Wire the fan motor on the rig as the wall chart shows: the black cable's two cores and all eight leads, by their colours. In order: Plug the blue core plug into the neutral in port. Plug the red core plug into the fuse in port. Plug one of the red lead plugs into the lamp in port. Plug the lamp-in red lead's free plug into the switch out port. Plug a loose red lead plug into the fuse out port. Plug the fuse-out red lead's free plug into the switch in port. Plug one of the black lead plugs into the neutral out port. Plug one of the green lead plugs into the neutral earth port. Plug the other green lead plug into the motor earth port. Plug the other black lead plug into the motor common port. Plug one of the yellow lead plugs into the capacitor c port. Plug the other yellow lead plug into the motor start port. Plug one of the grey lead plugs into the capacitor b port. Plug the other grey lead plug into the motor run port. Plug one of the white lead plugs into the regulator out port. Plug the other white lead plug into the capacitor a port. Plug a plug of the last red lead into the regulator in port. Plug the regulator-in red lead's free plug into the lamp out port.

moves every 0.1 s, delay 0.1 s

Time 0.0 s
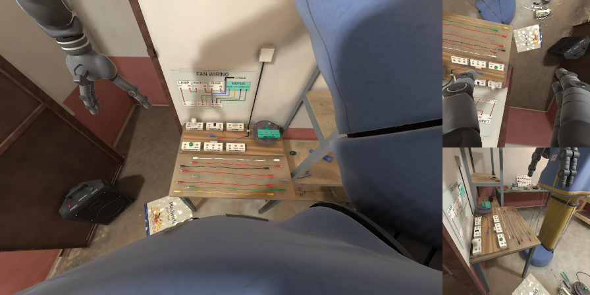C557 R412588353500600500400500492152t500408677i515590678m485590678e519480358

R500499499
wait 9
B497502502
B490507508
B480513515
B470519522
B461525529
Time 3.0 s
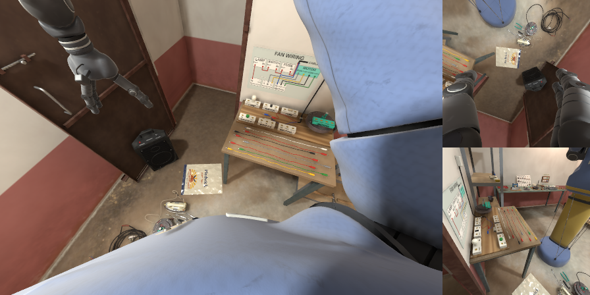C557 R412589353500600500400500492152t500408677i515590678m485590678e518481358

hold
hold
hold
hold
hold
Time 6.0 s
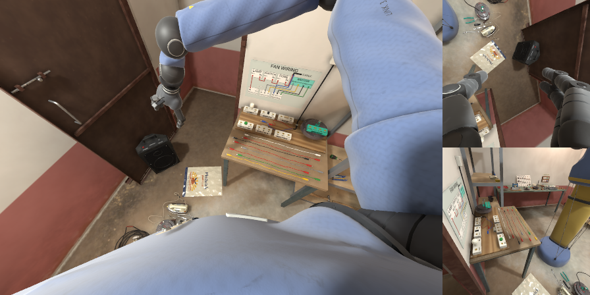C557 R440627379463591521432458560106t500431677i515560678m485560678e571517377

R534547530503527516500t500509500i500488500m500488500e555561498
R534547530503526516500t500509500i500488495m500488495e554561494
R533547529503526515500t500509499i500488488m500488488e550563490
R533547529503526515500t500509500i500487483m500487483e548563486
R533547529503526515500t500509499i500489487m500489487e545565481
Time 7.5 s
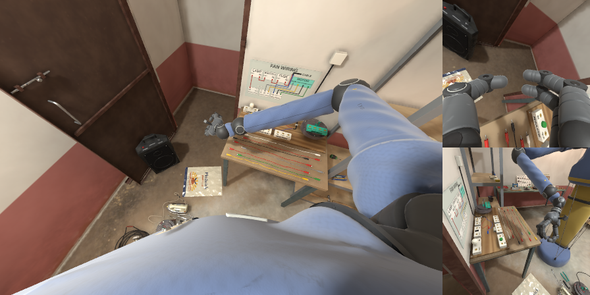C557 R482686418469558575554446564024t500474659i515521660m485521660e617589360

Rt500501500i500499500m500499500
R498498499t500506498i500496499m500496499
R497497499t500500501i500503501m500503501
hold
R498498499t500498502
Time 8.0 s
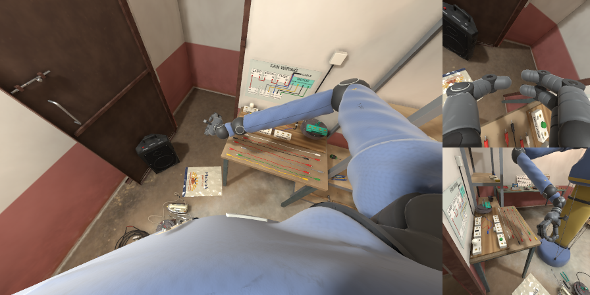C557 R481686419469558575554445564018t500479658i515519659m485519659e617589360

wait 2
R499499498
Re506513492
Re511525485
Re513529482
Re511529482
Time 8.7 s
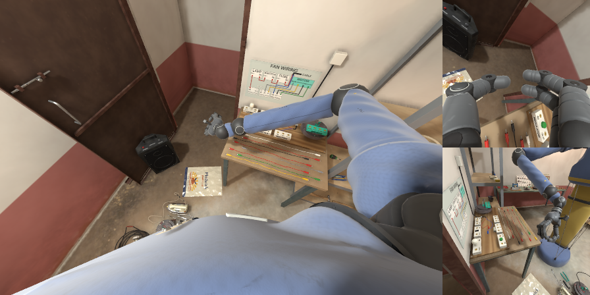C557 R481686418469558575554445564020t500478659i515521660m485521660e619594357

R498499499e510529481
Re509528481
R498499498e508528480
Re507528480
Re506528480
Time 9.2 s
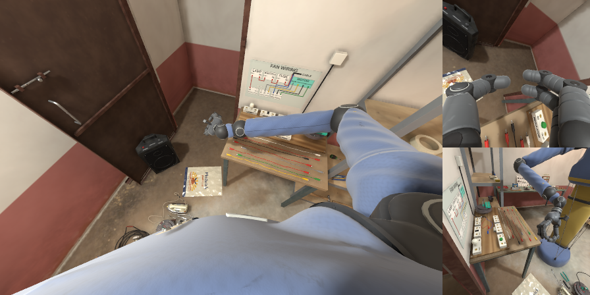C557 R481686418469559575554446565020t500478659i515521660m485521660e624612346

R499499499e505527480
Re504527479
R499499499e502526479
Re501526478
Re500526478
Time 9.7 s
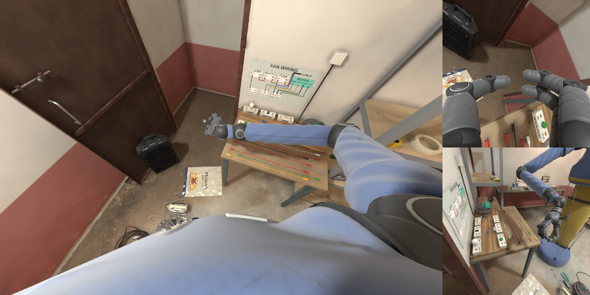C557 R481685419469558575554446565020t500478659i515521660m485521660e624626335

Re499526478
R498499498e498526478
Re497526477
Re496526477
Re495525477
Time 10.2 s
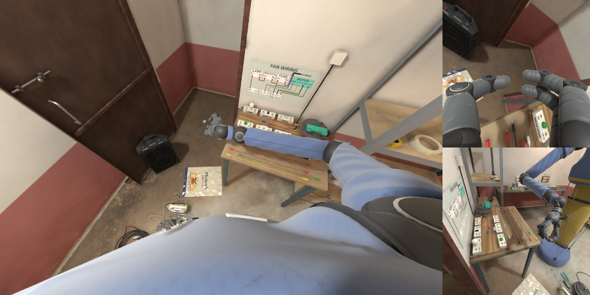C557 R481686419469558575554446565020t500478659i515521660m485521660e622640324

Re493525476
Re492525476
Re490525476
Re489524475
R498499498e488523475
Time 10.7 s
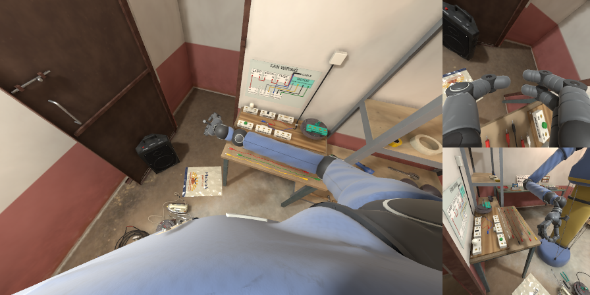C557 R481685419469558575554445564020t500478659i515521660m485521660e617653311

R498499498500500500500e486523475
Re485523475
R499499499e484523474
Re482522474
R498499499e480521474
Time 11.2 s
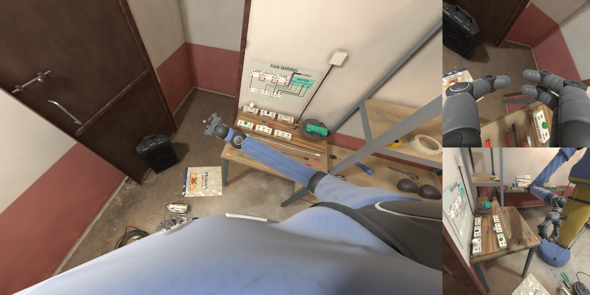C557 R481685419469559575553446565020t500478659i515521660m485521660e609665298

Re479520475
Re478520475
Re477519474
R499499498e475518474
Re474517475
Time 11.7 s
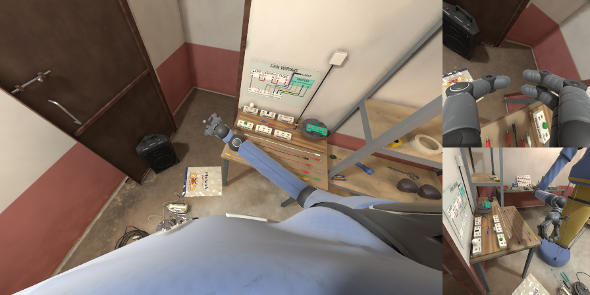C557 R481686419469558575554446565020t500478659i515521660m485521660e596676285

R498498498e472516475
R498498499e470515476
R498499499e469514476
Re468513476
Re467511477
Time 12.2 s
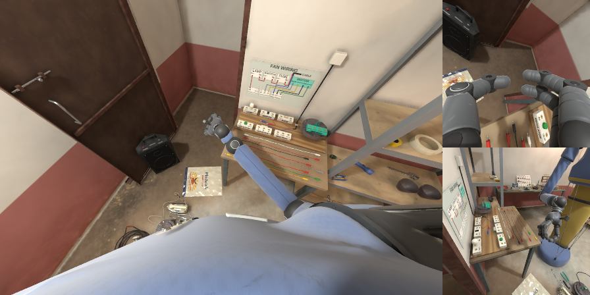C557 R481686419469558575554446565020t500478659i515521660m485521660e580684272

Re466510477
R498498499e466508479
Re476505486
hold
R500499499
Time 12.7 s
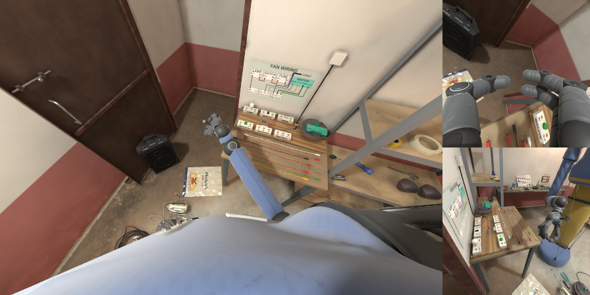C557 R482685419469558575554445564020t500478659i515521660m485521660e567687264

R500499499
hold
hold
R513499504
R530499510500500501500
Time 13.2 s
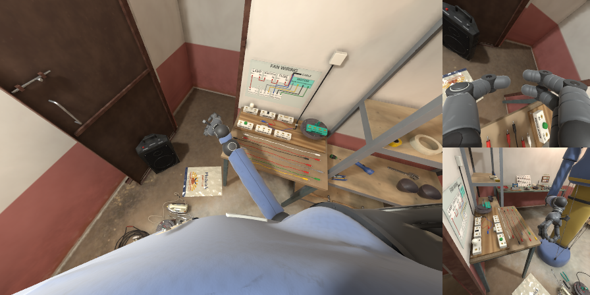C557 R482686419469558575554445564020t500478659i515521660m485521660e567687263

R546499516498503503500e501500496
R555499519495508505500e495500499
R559500522491515509500e480501503
R558500522487522513500e464501507
R555499521486526516500e457499513
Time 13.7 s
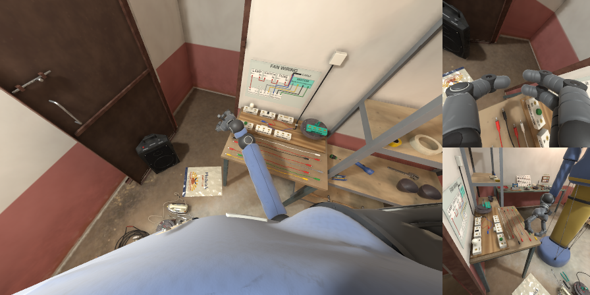C557 R509686429474562574569458559020t500478659i515521660m485521660e559688263

R553499520486528516500
R552501519486528516500
R550500519486529515500
R547500518487530515500
R545500517488530515500
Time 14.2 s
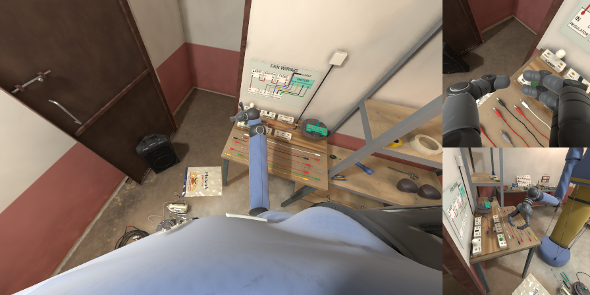C557 R535688438486573567595492529020t500478659i515521660m485521660e542685271

R542501516489530515500
R539500515489530514500
R537500514490531514500
R534501513490531514500
R532502512491531513500
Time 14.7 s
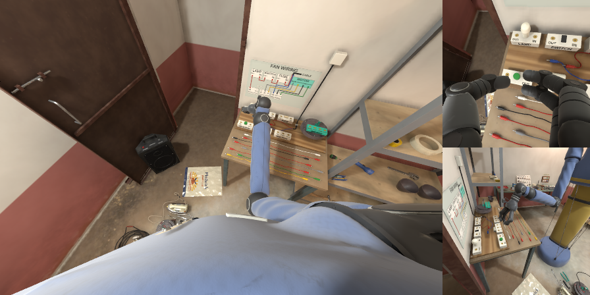C557 R560690446497583555592524469020t500478659i515521660m485521660e546680290

R529502511492531513500
R527503509492531513500
R523503508492531513500
R521503508493532512500
R519503507494532512500
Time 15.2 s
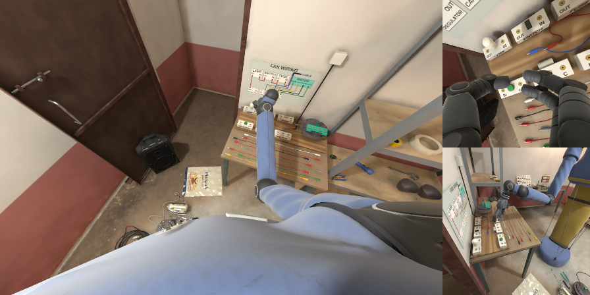C557 R574693451501590543553536423020t500478659i515521660m485521660e557675303

R517504506494532512500
R514504505494532511500e514487522
R512504504494532510500
R510505502495531510500
R506503502496528509500
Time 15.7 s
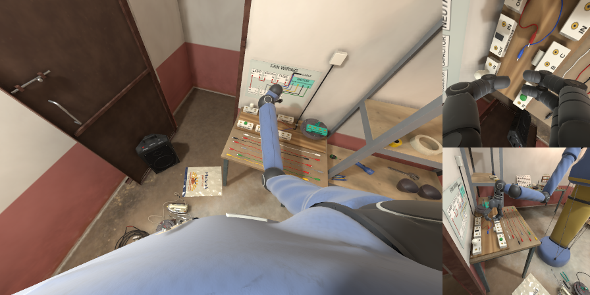C557 R583696454503595532493532406020t500478659i515521660m485521660e564669313

R503503501497522507500
R502503500498515504500
R501504499499508502500
R500502499
R500500499500501500500
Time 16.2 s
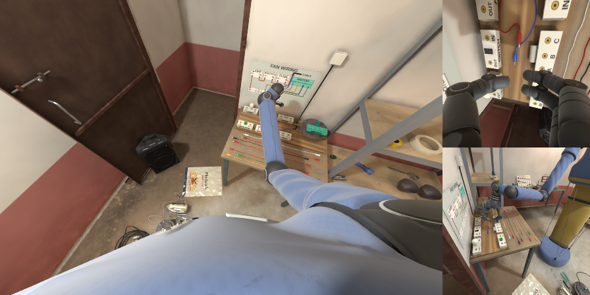C557 R585699454502596527462526411020t500478659i515521660m485521660e565666317

hold
hold
R499498499
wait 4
R500497498
hold
hold
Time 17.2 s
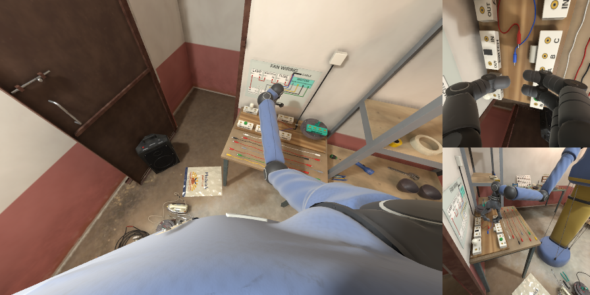C557 R585699454502596527461526412020t500478659i515521660m485521660e565666317

hold
R503487502498503503500
R507480507496506505500
R513496514492505506500
R515522517487502506500
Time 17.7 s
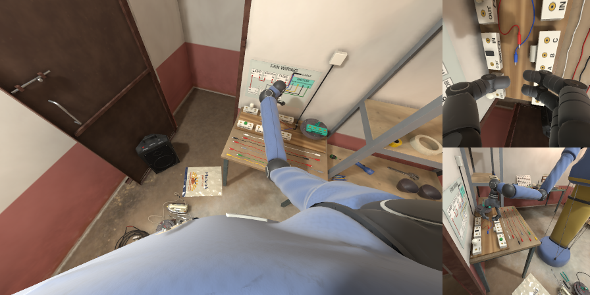C557 R587695457499597524456521413020t500478659i515521660m485521660e568661325

R512539514486498504500
R506544508489496502500
R501541501493496500500
R500532499497497499500
R500522498499498499500
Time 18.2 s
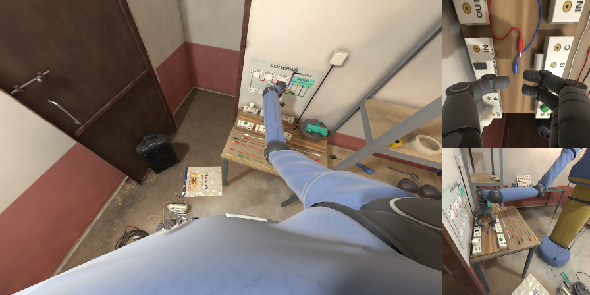C557 R591716461493600503459500409020t500478659i515521660m485521660e564650337

R500514498
R499506499
R499501499
hold
hold
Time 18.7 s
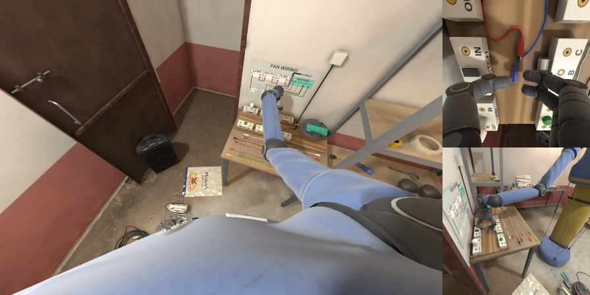C557 R592722461493600503460500408020t500478659i515521660m485521660e562649338

hold
hold
R500505501504499498500t500504500i500496500m500496500
R499511503507499497500t500506498i500496499m500496499
R498514501505499498500t500503500i500497500m500497500
R499511500t500505497i500496498m500496498
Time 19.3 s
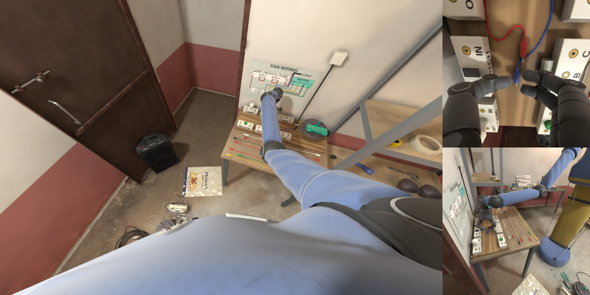C557 R592726463495600508461506408013t500482658i515518659m485518659e559652336

R499509499t500510494i500491496m500491496
R500506499t500501500i500498500m500498500
R500502498t500495503i500503502m500503502
Ri500505503m500505503
Rm500505503
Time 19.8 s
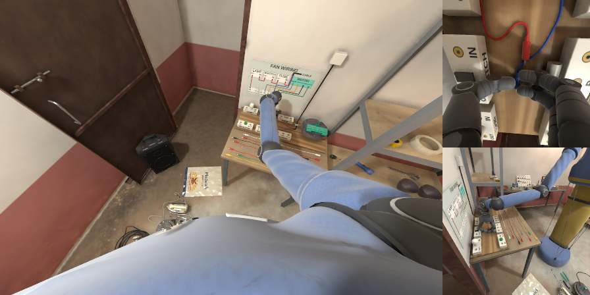C557 R592730463496600509461506408008t500484657i515515659m485513658e558651336

hold
Rm500504503
hold
hold
Rm500499500
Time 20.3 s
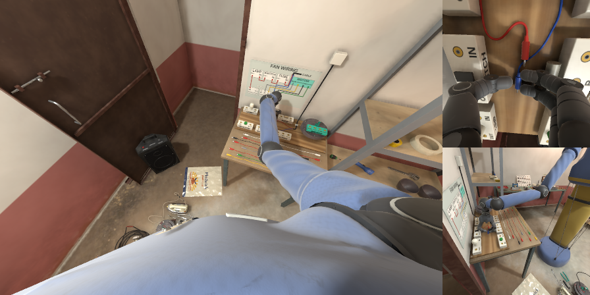C557 R592730463496599509461507408013t500482658i515516660m485519661e558652336

Rm500498499
R500501499t500499501
hold
R500501499i500502501
hold
Rt500498502
hold
Rt500504501i500496500m500495499
Rt500505500
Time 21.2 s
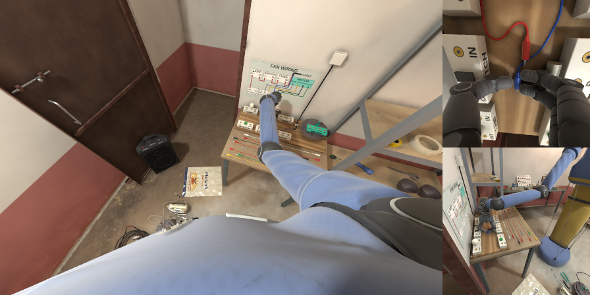C557 R592730463496599510461507408011t500483658i515516660m485517660e557652337

Rt500505500i500495500m500495500
R499498499500500500500t500501500i500495500m500499500
Rt500499500i500499500m500499500
Rt500502497i500498498m500497498
Rt500505496i500497497m500496497
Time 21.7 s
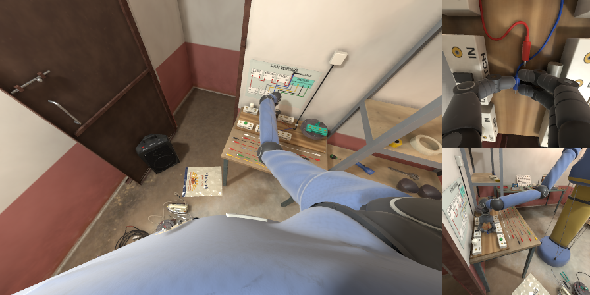C557 R592731463496599509461507408004t500486659i515511660m485513660e557652336

Rt500507496i500496497m500494497
hold
R500495498i500495497
R500492498
R500489499
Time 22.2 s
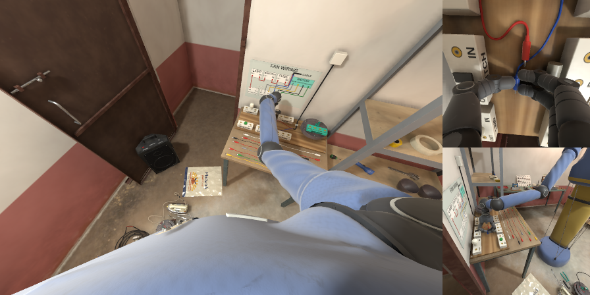C557 R592731463496599509461507408004t500487658i515512660m485514660e557652336

R499487499
R499485499
R499485499
R500490499
R499496498
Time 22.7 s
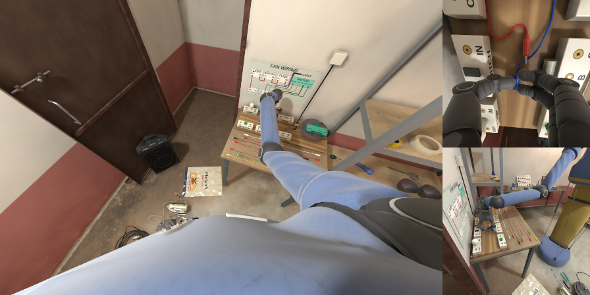C557 R592724463496599509461507408003t500487658i515512660m485514660e559652336

hold
hold
R499493497500494498500
R498489494501488495500
R498488492503480491500
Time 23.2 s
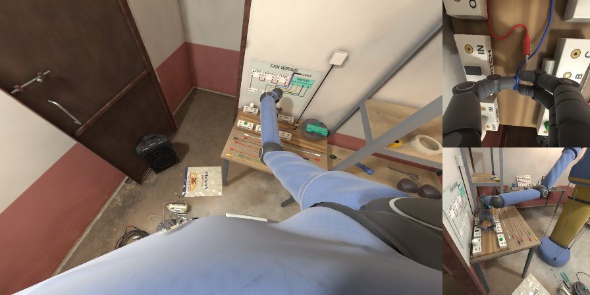C557 R592723462497600509464507407003t500487658i515512660m485514660e560652335

R499490492504474488500
R501490493505471487500
R501491492506470487500
R501491491507471487500
R502490490508471487500
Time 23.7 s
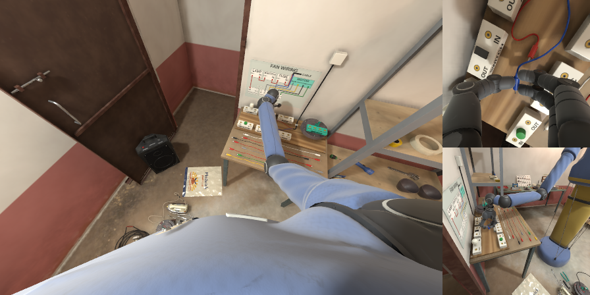C557 R592718459513597520517517403003t500487658i515512660m485514660e568665318

R504489490509472487500
R506490488511472487500e506525455
R507490487513473487500
R509490485515474487500
R510490483517475486500
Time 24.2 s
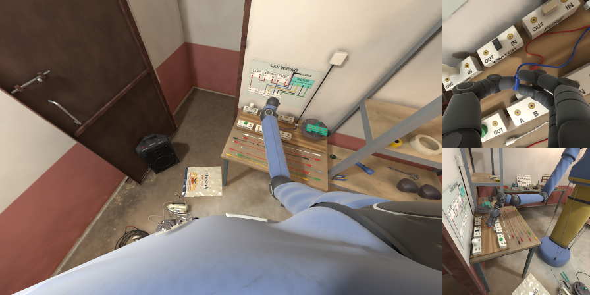C557 R595713454521587546566522428003t500487658i515512660m485514660e570678293

R512492481518476486500e493521441
R514493479520478486500e499518439
R517494477522480485500e509514437
R518497475525483485500e518510435
R519498473527486485500
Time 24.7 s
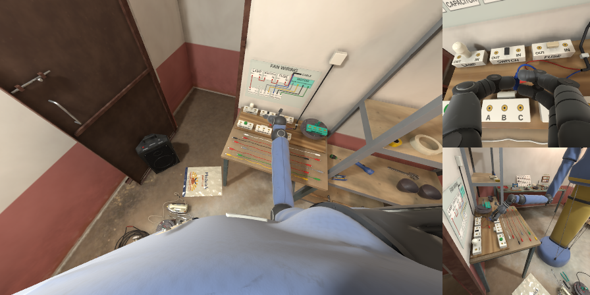C557 R602708445517560578593516467003t500487658i515512660m485514660e573687262

R517502473528492485500
R516504474528497485500
R514506477524501486500
R512508480520503488500
R509510486512503492500
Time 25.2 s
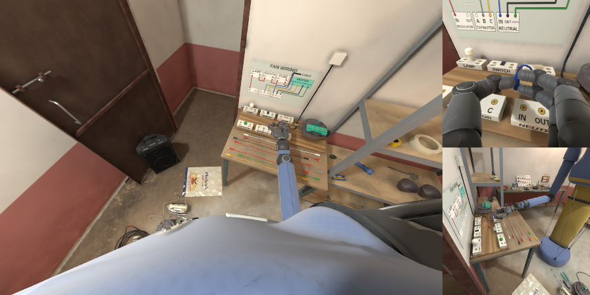C557 R609709435518521596598502481003t500487658i515512660m485514660e576688242

R507511490505502497500
R504507494
R501503496501501500500
hold
hold
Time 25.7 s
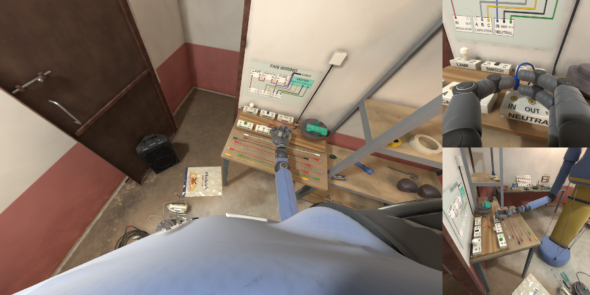C557 R612713430522509597598497478003t500487658i515512660m485514660e574688238

hold
hold
R498503498
R497507497
R498507499
R499504502
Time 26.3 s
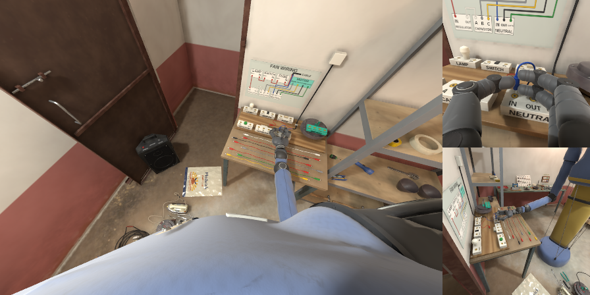C557 R611715430522509597598498478003t500487658i515512660m485514660e573688239

R500503502
R499503500
R499501499
hold
hold
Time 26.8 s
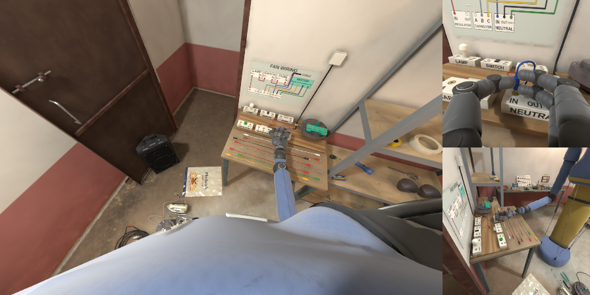C557 R611717431522509597598498478004t500487658i515512660m485514660e573688240

hold
hold
hold
hold
R499502499
R499505499
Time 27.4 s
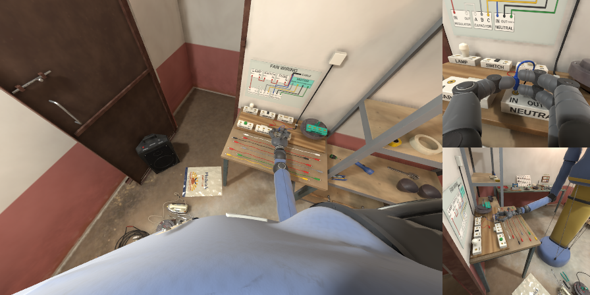C557 R611718431522509597598498478004t500487658i515512660m485514660e573688240

hold
R499502499
hold
hold
hold
Rt500506497
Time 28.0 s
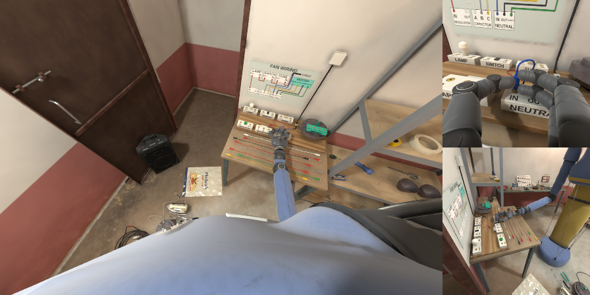C557 R611719431522509597598498478004t500487658i515512660m485514660e573688240

Rt500503499i500497499m500497499
Rt500499500i500501500m500501500
Rt500498500i500502500m500502500
Rt500497500i500503500m500503500
Rt500495500i500505500m500505500
